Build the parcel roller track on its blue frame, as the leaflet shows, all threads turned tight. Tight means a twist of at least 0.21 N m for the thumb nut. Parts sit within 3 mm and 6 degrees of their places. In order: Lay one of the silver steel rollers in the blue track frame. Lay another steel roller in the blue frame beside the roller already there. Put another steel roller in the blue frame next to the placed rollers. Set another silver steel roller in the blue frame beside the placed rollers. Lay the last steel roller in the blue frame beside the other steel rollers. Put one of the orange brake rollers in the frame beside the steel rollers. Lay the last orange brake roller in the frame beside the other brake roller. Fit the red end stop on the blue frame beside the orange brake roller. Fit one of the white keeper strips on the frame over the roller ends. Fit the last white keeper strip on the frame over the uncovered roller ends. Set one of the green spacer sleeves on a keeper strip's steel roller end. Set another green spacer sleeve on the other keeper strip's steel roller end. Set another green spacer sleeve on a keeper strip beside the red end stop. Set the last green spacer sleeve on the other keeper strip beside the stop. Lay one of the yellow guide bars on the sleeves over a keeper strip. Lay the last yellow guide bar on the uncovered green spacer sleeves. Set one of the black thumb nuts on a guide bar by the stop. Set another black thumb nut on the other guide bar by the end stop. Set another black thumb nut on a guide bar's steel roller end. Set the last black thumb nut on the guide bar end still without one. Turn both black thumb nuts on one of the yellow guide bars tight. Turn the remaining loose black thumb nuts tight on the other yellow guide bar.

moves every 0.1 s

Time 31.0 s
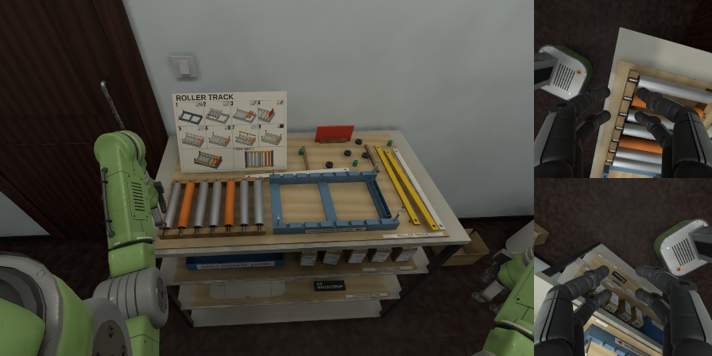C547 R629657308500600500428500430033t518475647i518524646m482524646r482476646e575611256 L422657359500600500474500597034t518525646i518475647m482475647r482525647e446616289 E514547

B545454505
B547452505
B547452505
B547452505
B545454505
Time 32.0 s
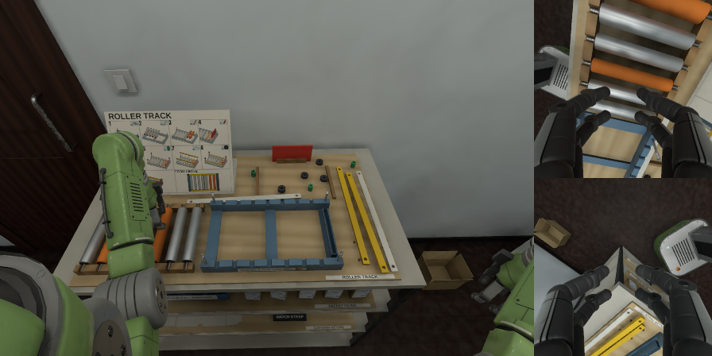C547 R627658307499600500428499430033t518475647i518524646m482524646r482476646e573610255 L421656358499600500474500597034t518525646i518475647m482475647r482525647e444616288 E514547

B508492501
hold
hold
hold
hold
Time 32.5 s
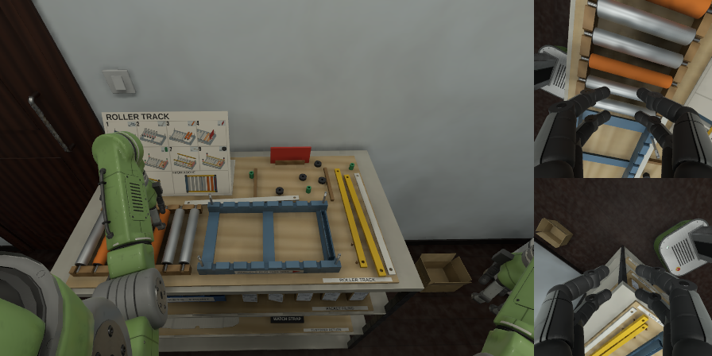C547 R628657307500600500428500430033t518475647i518524646m482524646r482476646e574611255 L422656359500600500474500597034t518525646i518475647m482475647r482525647e445616289 E514547

hold
hold
hold
hold
hold
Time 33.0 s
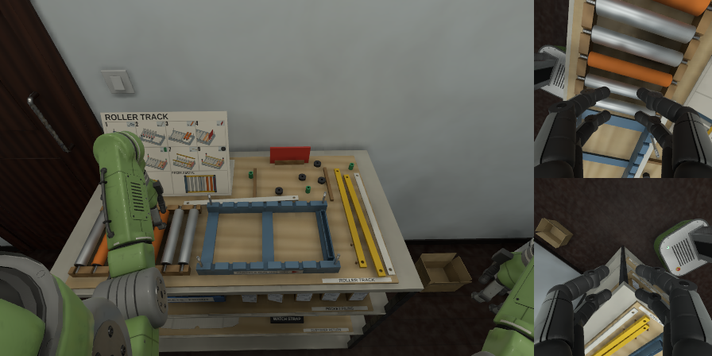C547 R628657307500600500428500430033t518475647i518524646m482524646r482476646e573610255 L421657359500600500474500597034t518525646i518475647m482475647r482525647e444616288 E514547

L505503500500488500500
L512506502500475500500e504505501
L518508503500464500500e506508499
L521510503500457500500
Re500500501 L521511502500453500500e507513500
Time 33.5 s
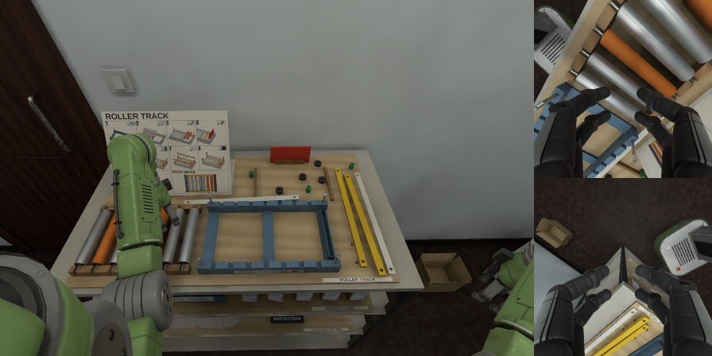C547 R628656308500600500428500430033t518475647i518524646m482524646r482476646e574610255 L428659360500600499432500574034t518525646i518475647m482475647r482525647e447619289 E514547

L520509502501453500500
L520509501501455500500
L517508501500460500500e506507499
L513507500500469499500
L509505500500479499500
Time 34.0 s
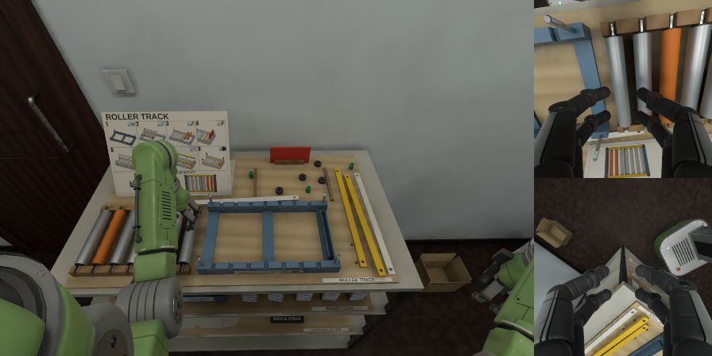C547 R628657308500600500428500430033t518475647i518524646m482524646r482476646e574610255 L438665361500600500400500508034t518525646i518475647m482475647r482525647e450624288 E514547

L505503500500489500500
hold
hold
hold
hold
L499509499
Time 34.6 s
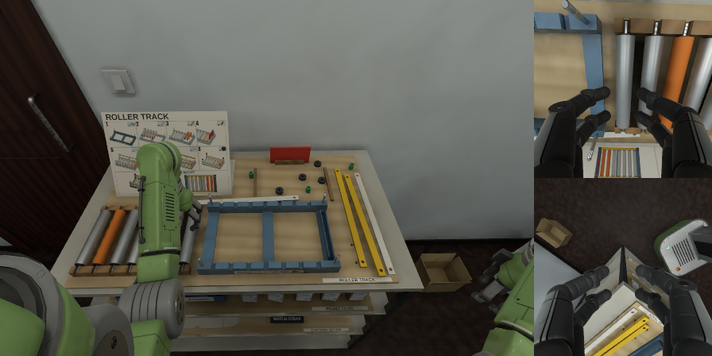C547 R628657307500600500428500430033t518475647i518524646m482524646r482476646e574610255 L439666362500600500400500498034t518525646i518475647m482475647r482525647e450625289 E514547

L498519500
L498524500501500500500
L498524500
L499522499
L499518499
